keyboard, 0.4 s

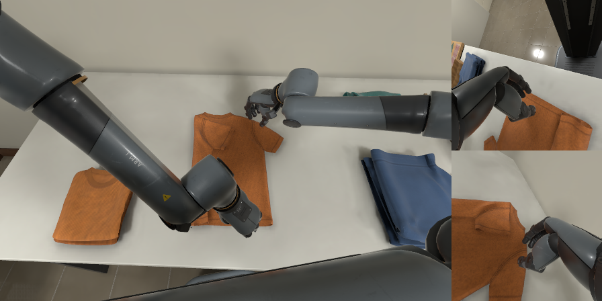R 104 549 495, 0 100 0, -62 0 78, 30, tips 17 24 123, 26 70 124, 6 70 125, -15 70 121. L 18 556 166, -17 93 32, -82 -31 48, 28, tips 17 -25 123, 26 -69 125, 6 -70 125, -15 -69 121. Base. Head -9 56. Camera 1440, 0 83 56, 100 0 0

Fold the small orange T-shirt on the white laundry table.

R> d23 f2 s4 q14 L> d22 f1 w7 k5 q8 l3 thumb 0 1 0
